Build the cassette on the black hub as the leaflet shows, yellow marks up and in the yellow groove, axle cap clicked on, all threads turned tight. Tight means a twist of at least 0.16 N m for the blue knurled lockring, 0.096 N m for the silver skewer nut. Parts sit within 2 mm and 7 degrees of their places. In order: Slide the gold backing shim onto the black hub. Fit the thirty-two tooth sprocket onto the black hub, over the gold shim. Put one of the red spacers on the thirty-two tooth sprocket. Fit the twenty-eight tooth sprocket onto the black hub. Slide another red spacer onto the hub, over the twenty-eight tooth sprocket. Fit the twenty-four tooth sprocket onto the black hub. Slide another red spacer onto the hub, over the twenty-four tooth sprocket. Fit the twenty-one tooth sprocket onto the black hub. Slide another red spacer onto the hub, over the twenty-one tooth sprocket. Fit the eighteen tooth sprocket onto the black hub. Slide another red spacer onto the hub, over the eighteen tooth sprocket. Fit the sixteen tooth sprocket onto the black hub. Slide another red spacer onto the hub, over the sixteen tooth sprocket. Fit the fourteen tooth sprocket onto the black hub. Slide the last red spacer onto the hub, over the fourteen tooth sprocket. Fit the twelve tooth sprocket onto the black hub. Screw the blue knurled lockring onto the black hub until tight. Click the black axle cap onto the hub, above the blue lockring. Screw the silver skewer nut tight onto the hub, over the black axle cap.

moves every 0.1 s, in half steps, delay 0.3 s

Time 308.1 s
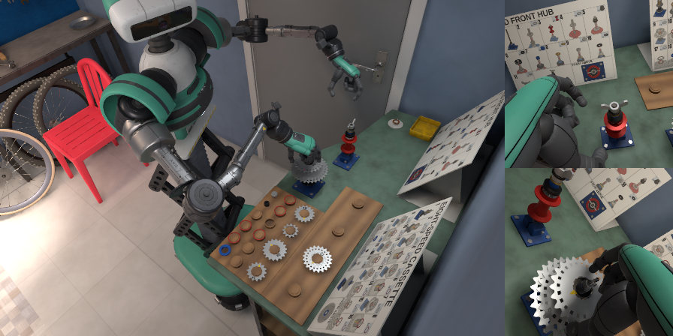C548 R524715446506600499599494486051t515502624i515592626m506544575r490540567l478539560e452669377 L562688494481591462412501547040t516491617i515415618m506457575r491460566l479461560e489662581

hold
R500496500
R498492500
R498488500e505490497
R498488500
R498484500
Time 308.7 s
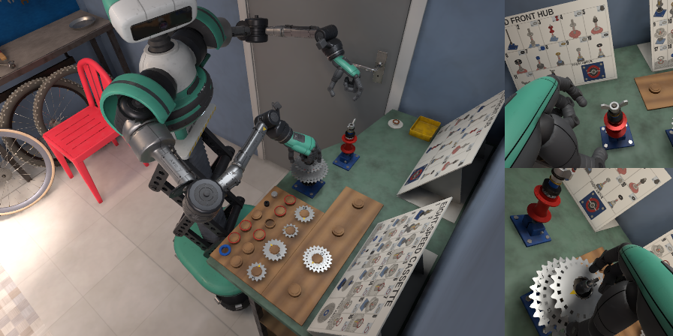C548 R524714446506600499599494486051t515502624i515592626m506544575r490540567l478539560e452669377 L562688494481591462412501547040t516491617i515415618m506457575r491460566l479461560e489662581

R498478502
R500474500
R500476500
R498486500
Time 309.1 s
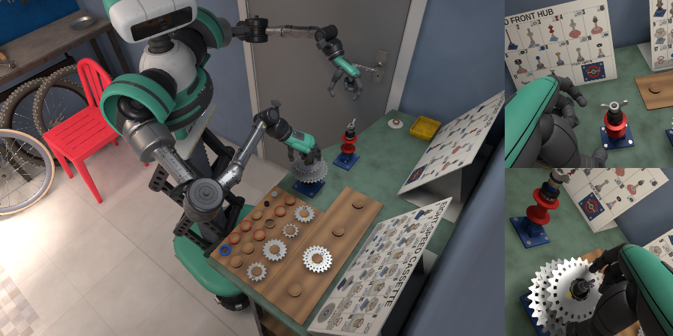C548 R524712446506600499599494486051t515502624i515592626m506544575r490540567l478539560e452668377 L562688494481591462412501547040t516491617i515415618m506457575r491460566l479461560e489662581

hold
hold
hold
R508492503499494504500
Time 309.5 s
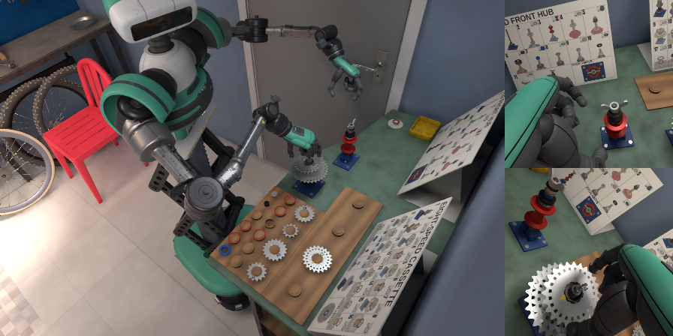C548 R523708447506600499599494486051t515502624i515592626m506544575r490540567l478539560e453667376 L562688494481591462412501547040t516491617i515415618m506457575r491460566l479461560e489662581

R513486504501490508500
R513486504501488508500
R506494501501490508500
hold
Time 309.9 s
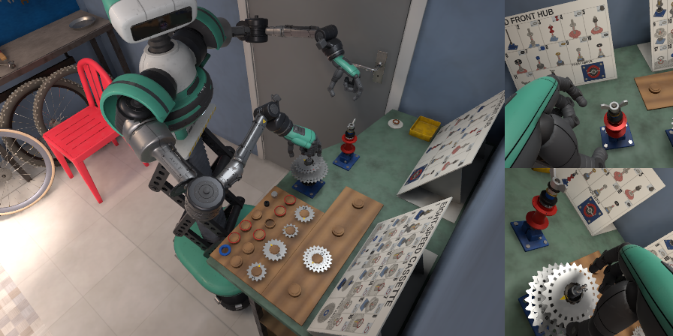C548 R524707447505600499599495488051t515502624i515592626m506544575r490540567l478539560e453666377 L562688494481591462412501547040t516491617i515415618m506457575r491460566l479461560e489662581

hold
hold
R490510496501500494500
R483520495500500490500
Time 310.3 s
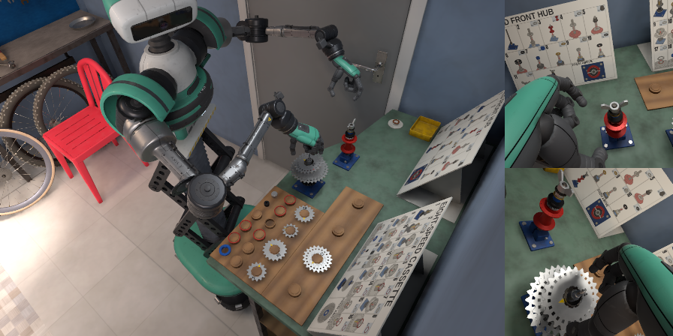C548 R525706447500600500600500494051t515502624i515592626m506544575r490540567l478539560e455665377 L562688494481591462412501547040t516491617i515415618m506457575r491460566l479461560e489662581

R483522495500498490500
R490514496
R496510499
R498510500
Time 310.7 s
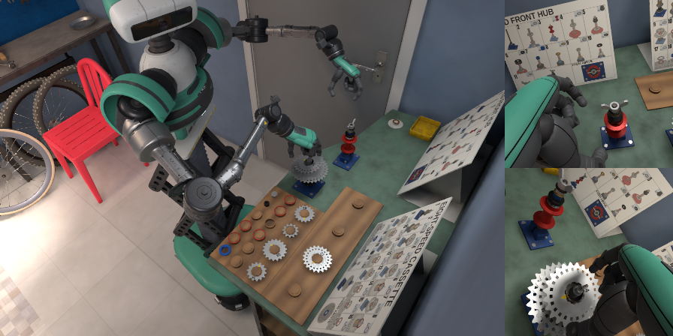C548 R523708447504600500600496494051t515502624i515592626m506544575r490540567l478539560e452666376 L562688494481591462412501547040t516491617i515415618m506457575r491460566l479461560e489662581

R500510500
R500510500
R500508500500500498500
R500508500
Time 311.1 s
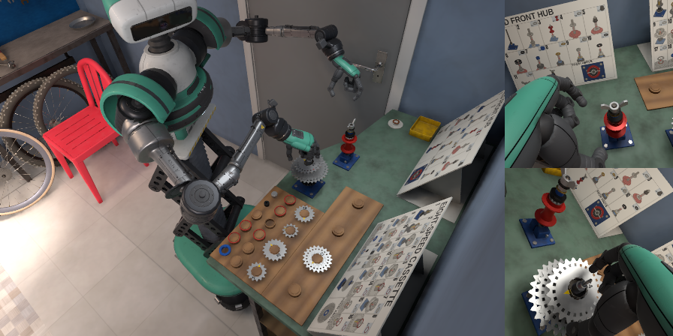C548 R523710446506600500600494494051t515502624i515592626m506544575r490540567l478539560e450667375 L562688494481591462412501547040t516491617i515415618m506457575r491460566l479461560e489662581

R500508500
R500508500
R500508500
R498508500
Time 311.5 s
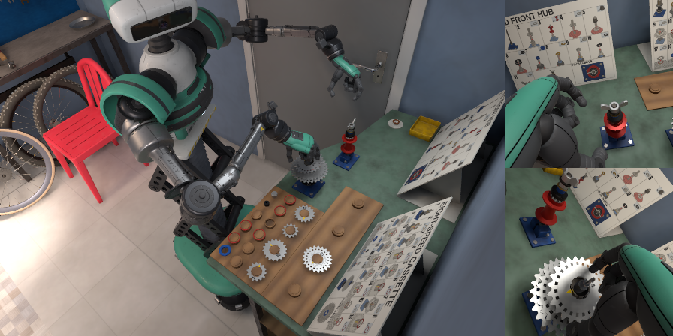C548 R523712446507600500600493494051t515502624i515592626m506544575r490540567l478539560e450668375 L562688494481591462412501547040t516491617i515415618m506457575r491460566l479461560e489662581

R500506500
R502504500
hold
R504500501
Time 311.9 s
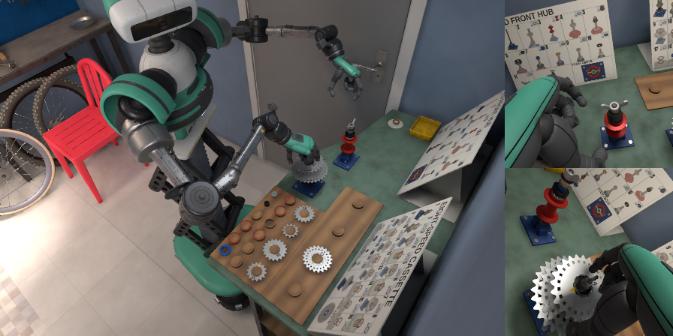C548 R523714446507600500600493494051t515502624i515592626m506544575r490540567l478539560e449669375 L562688494481591462412501547040t516491617i515415618m506457575r491460566l479461560e489662581

Re506492501
R504498499
hold
hold
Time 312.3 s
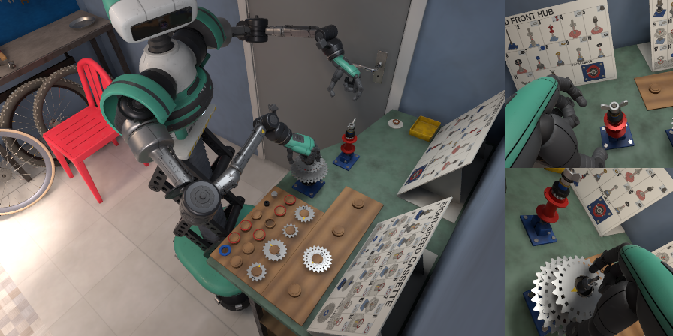C548 R523715446507600500600493494051t515502624i515592626m506544575r490540567l478539560e450669375 L562688494481591462412501547040t516491617i515415618m506457575r491460566l479461560e489662581

R500500500
hold
hold
R498496500
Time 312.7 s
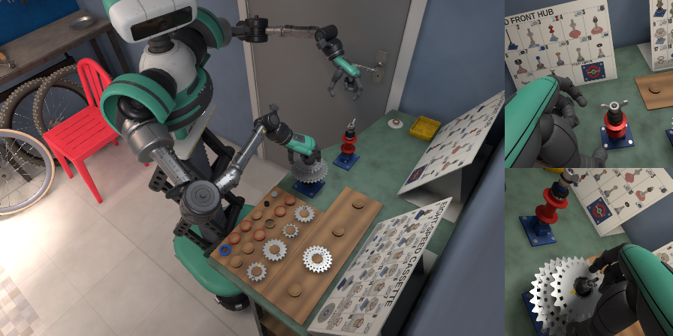C548 R524714446507600500600493494051t515502624i515592626m506544575r490540567l478539560e450668375 L562688494481591462412501547040t516491617i515415618m506457575r491460566l479461560e489662581

R498492500
R498488500
R500488500
R500482500
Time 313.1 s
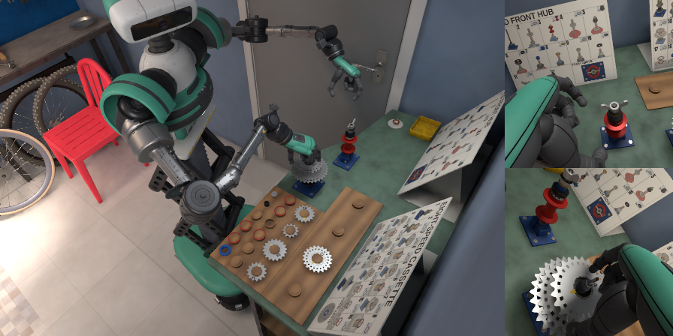C548 R524714446507600500600493494051t515502624i515592626m506544575r490540567l478539560e450668375 L562688494481591462412501547040t516491617i515415618m506457575r491460566l479461560e489662581

R498478500
R498476500
R498478500
R500486500
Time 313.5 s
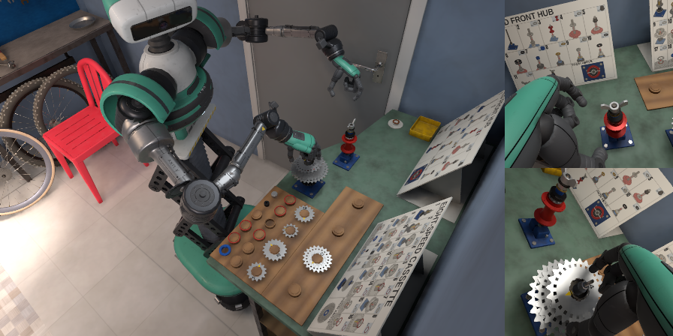C548 R524711446507600500600493494051t515502624i515592626m506544575r490540567l478539560e450667375 L562688494481591462412501547040t516491617i515415618m506457575r491460566l479461560e489662581

R500494500
hold
hold
R507492505499506504500
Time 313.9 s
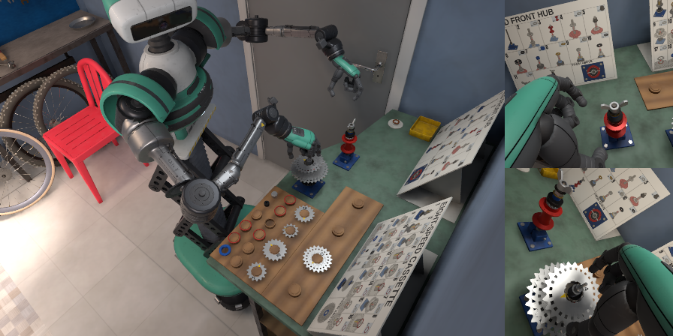C548 R523708446507600500600493494051t515502624i515592626m506544575r490540567l478539560e451666374 L562688494481591462412501547040t516491617i515415618m506457575r491460566l479461560e489662581

R517486509501510508500
R515486507500510510500
R508494503501510508500
hold
hold
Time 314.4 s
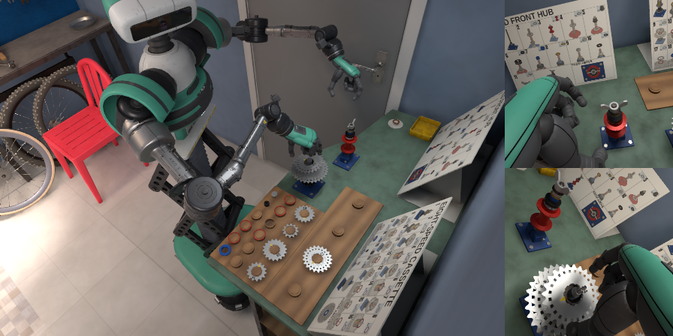C548 R524707447505600500600495492051t515502624i515592626m506544575r490540567l478539560e454665377 L562688494481591462412501547040t516491617i515415618m506457575r491460566l479461560e489662581

hold
hold
R490510496499500496500
R483520495498498489500
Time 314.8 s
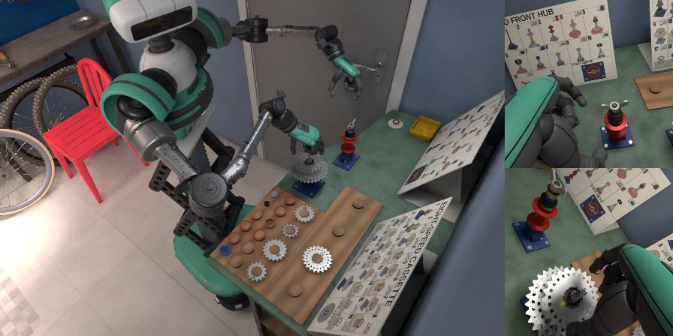C548 R526705447500600500599500486051t515502624i515592626m506544575r490540567l478539560e456665378 L562688494481591462412501547040t516491617i515415618m506457575r491460566l479461560e489662581

R483522495
R490516496499500494500
R496512499
R500510500
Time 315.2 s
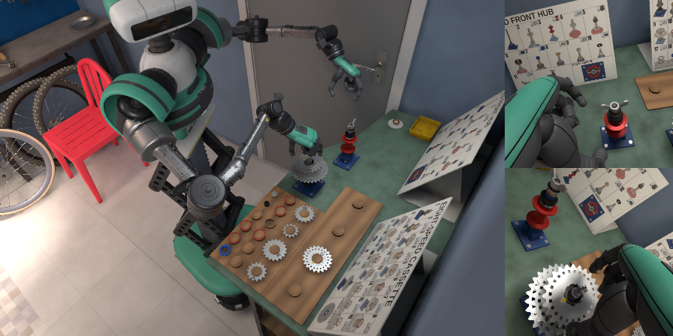C548 R524707447504600499599496487051t515502624i515592626m506544575r490540567l478539560e454666377 L562688494481591462412501547040t516491617i515415618m506457575r491460566l479461560e489662581

R502508500
R500508500
R498510500
R498510500
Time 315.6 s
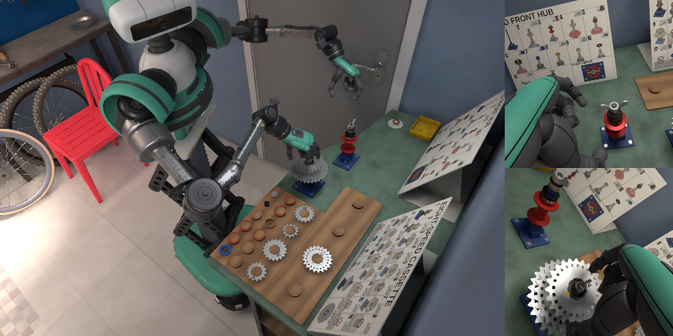C548 R523710446506600499599494487051t515502624i515592626m506544575r490540567l478539560e452668376 L562688494481591462412501547040t516491617i515415618m506457575r491460566l479461560e489662581

R500508500
R500508500
R500508500
R500508500
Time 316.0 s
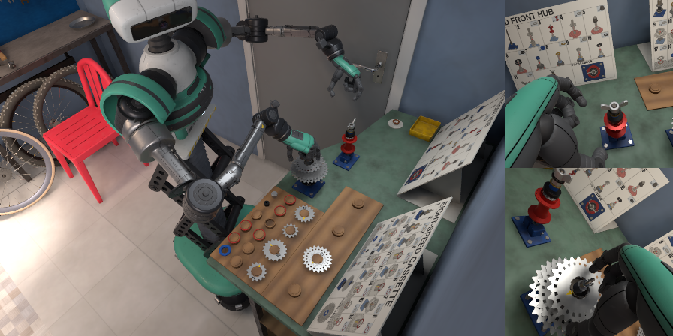C548 R523712446506600499599494487051t515502624i515592626m506544575r490540567l478539560e452669377 L562688494481591462412501547040t516491617i515415618m506457575r491460566l479461560e489662581

R502506500
hold
R504500499
hold
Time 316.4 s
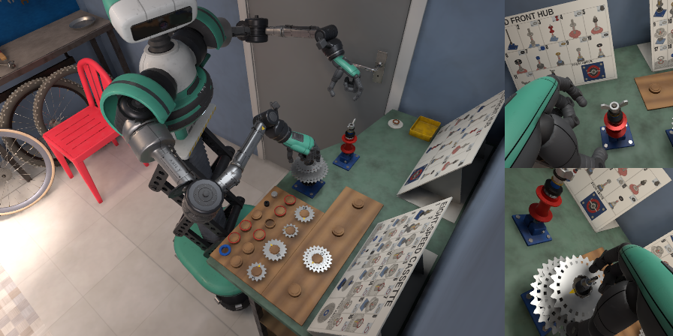C548 R523714446506600499599494487051t515502624i515592626m506544575r490540567l478539560e451669377 L562688494481591462412501547040t516491617i515415618m506457575r491460566l479461560e489662581

hold
hold
R500496500
R500492500e503490496
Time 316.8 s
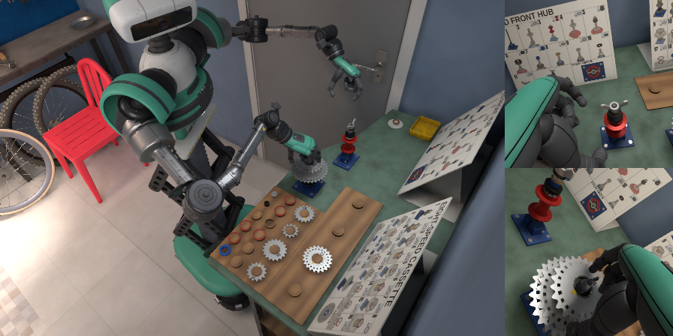C548 R524715446506600499599494487051t515502624i515592626m506544575r490540567l478539560e451669377 L562688494481591462412501547040t516491617i515415618m506457575r491460566l479461560e489662581

R498490500
R498488500
R498484500
R498476500
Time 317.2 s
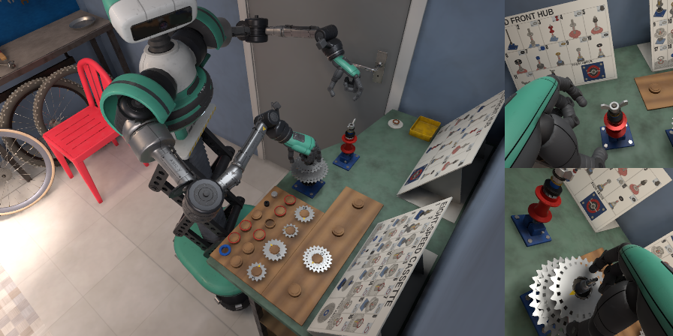C548 R524714446506600499599494487051t515502624i515592626m506544575r490540567l478539560e452669377 L562688494481591462412501547040t516491617i515415618m506457575r491460566l479461560e489662581

R498474500
R500478500
R500486500
hold
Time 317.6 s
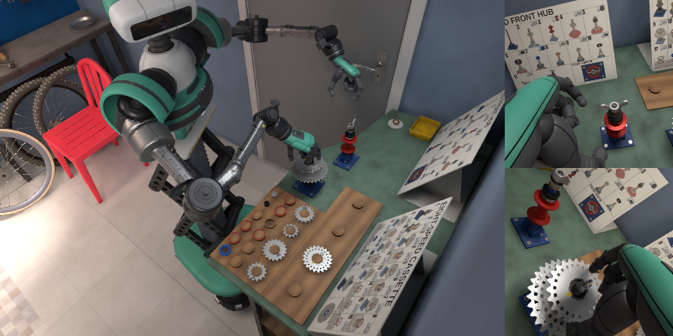C548 R523711446506600499599494487051t515502624i515592626m506544575r490540567l478539560e452667376 L562688494481591462412501547040t516491617i515415618m506457575r491460566l479461560e489662581

hold
hold
R500490500t500494500i500506500
R500478500t500489500i500511499
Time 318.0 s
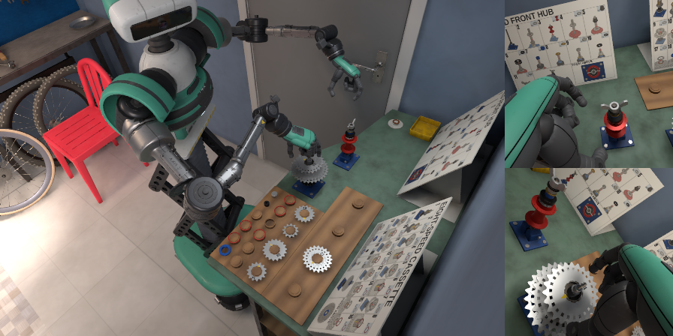C548 R523707446506600499599494487051t515502624i515592626m506544575r490540567l478539560e453666376 L562688494481591462412501547040t516491617i515415618m506457575r491460566l479461560e489662581

R500474500t500487499i500512498
R500478500
hold
hold
hold
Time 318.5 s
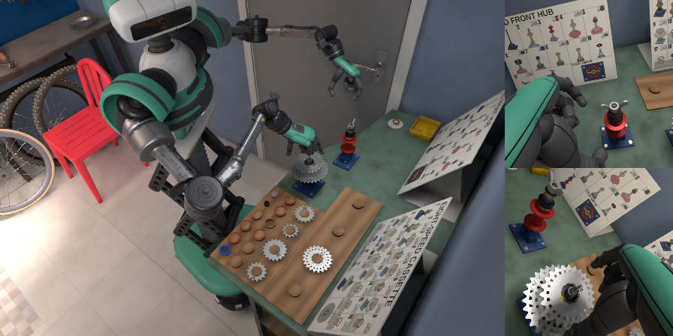C548 R523704446506600499599493487067t515491624i515603625m506544575r490540567l478539560e453665376 L562688494481591462412501547040t516491617i515415618m506457575r491460566l479461560e489662581

R500498500
hold
hold
hold
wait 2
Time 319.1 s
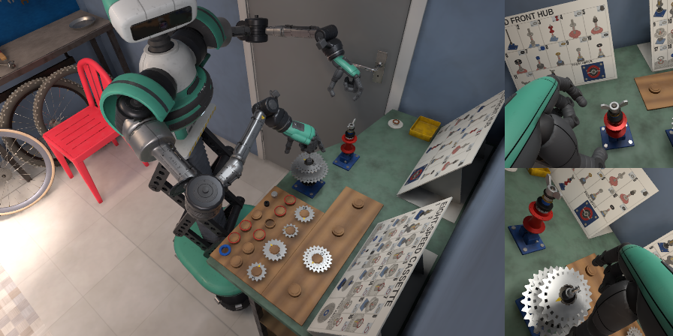C548 R523703446506600499599494487072t515488623i515605624m506544575r490540567l478539560e453665376 L562688494481591462412501547040t516491617i515415618m506457575r491460566l479461560e489662581

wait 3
R494500499505508497500t500510502i500495502 L492504487500506500500
R490500496507516495500t500516502i500489502 L486508473500512502500
R485500493511524494500t500515499i500489501 L480512460498518502500
R485500491513532492500t500511495i500488497e490512496 L477514454498520502500
R483502491514534490500t500505494i500490492 L472518447500524502500
R483504493514536490500t500503494i500495495 L471518442500526502500
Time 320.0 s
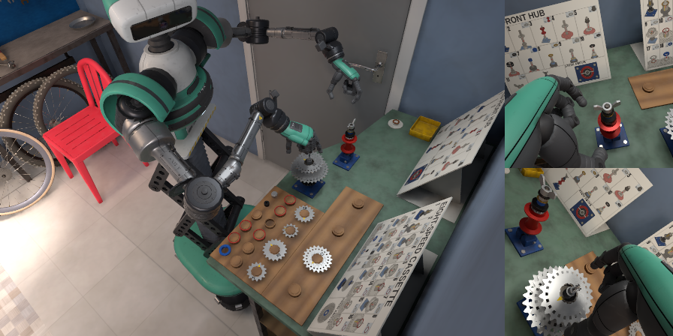C548 R522703446509600502598492479056t515499625i515597626m506544575r490540567l478539560e453666376 L560689491478590463414501552040t516491617i515415618m506457575r491460566l479461560e490663580

R483504495514536490500t500503500i500497500m500500499r500500499 L469518440498528502500
R485506495514536490500t500500499i500500499 L468520440498528502500
R487508496514536490500t502500499i500499498 L468520438497528504500
R488510496514536490500t499500498i500500497 L470518438497526504500
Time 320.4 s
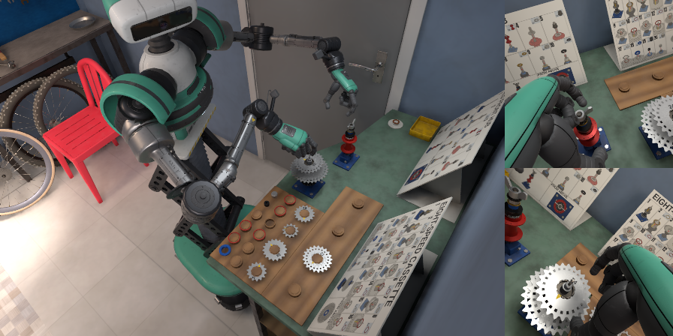C548 R519703445516598508590489458042t515508619i515585620m506544575r490540567l478539560e450669376 L555693481472590466423500564040t516491617i515415618m506457575r491460566l479461560e493667574

R488510496514534490500t499500499e498520514 L469520440498528502500
R490512496516534490500e498520514 L471518442498528502500
R490514496516536490500e497524518 L472520447498528502500
R492514499513536492500 L476518449498526502500
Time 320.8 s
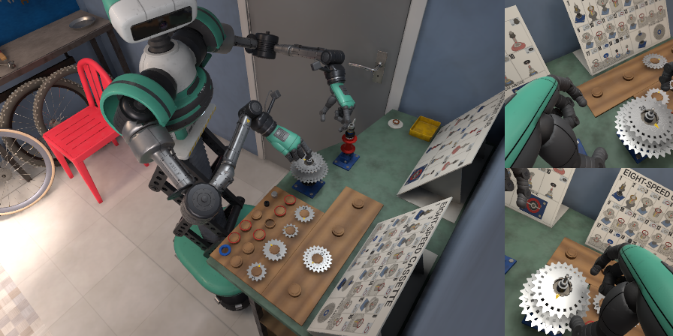C548 R517705444526596512575488435041t516508618i515585618m506544574r490540566l478539560e449675379 L548697469463589471437499578040t516491617i515415618m506457575r491460566l479461560e497671564

R492514499513536492500 L481526458498524502500
R494516499514536490500 L483534467498522502500
R496518501514534490500 L486536475498520502500
R498518502512532492500 L489536480500518502500
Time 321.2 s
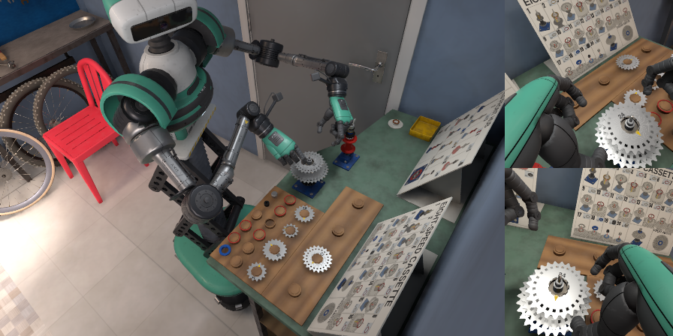C548 R515707443536592515556491418041t515508617i515585618m506544574r490540566l478539560e448679382 L542701458457588478454500589040t516491617i515415618m506457575r491460566l479461560e500673554

R498514500509524493500 L494532487500514502500
R498510500507516495500 L497528493498510500500
R498504500505510497500 L500516498498506500500
hold
